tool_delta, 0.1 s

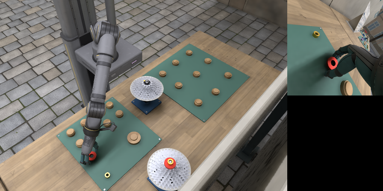R -210 878 407, 0 100 0, -43 0 -90, 52, tips 13 6 105, 20 70 105, 6 70 105. Base. Camera 892, 1 77 64, 100 -1 0

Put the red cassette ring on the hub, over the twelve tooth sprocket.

R500500500500499500487t501514499i500496500m500495499 B500500500
